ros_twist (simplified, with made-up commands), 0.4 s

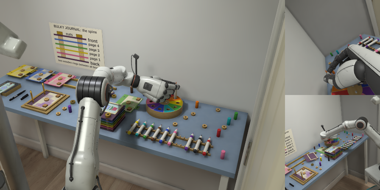R 762 264 110, 91 -8 -41, -8 -100 1, 0, tips 30 52 178, 31 79 177, 8 57 90, -14 54 83, -31 53 78. Base. Camera -168 -559 811, 56 65 -52, 75 -66 0

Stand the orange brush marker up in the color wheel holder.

twist: {linear: {x: -0.001, y: 0.002, z: -0.025}, angular: {x: 0.00, y: 0.00, z: 0.00}}
gripper: {position: 0.000}
thumb: {thumb_x: 0.000, thumb_y: 0.000, thumb_z: 0.000}
index: {index_x: 0.000, index_y: 0.000, index_z: 0.000}
middle: {middle_x: 0.000, middle_y: 0.000, middle_z: 0.000}
ring: {ring_x: 0.000, ring_y: 0.000, ring_z: 0.000}
little: {little_x: 0.000, little_y: 0.000, little_z: 0.000}
cmd_vel: {linear: {x: 0.000, y: 0.000}, angular: {z: 0.000}}
